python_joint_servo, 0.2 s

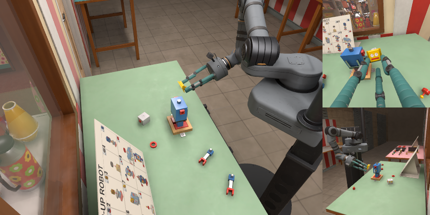R joints -34 85 69 130 54 72 -75, 459 149 140, 41 83 -38, 84 -17 52, 39. Torso joints 837. Base. Camera -81 849 881, 51 -49 -71, -72 -70 -3
arm.servo_j([-0.587, 1.483, 1.210, 2.276, 0.943, 1.248, -1.302])
arm.gripper.move(0.039)
torso.move(0.837)
base.move(0.000, 0.000, 0.000)

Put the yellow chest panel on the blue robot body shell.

arm.servo_j([-0.529, 1.593, 1.416, 2.296, 0.794, 1.307, -1.451])
arm.gripper.move(0.030)
